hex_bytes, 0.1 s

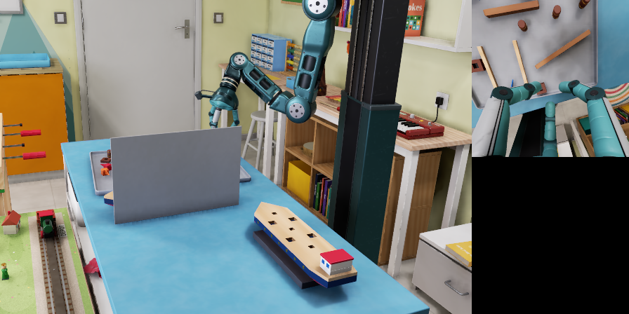R -42 513 1700, -15 99 7, 37 -1 93, 36, tips 0 -26 152, 22 13 153, -23 13 152. Base. Camera 624, 1 34 94, 100 -3 0

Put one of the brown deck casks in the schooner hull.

92A7EB8277F57BE7E7D338007E77F37D37E67EA7F98007E7800800800
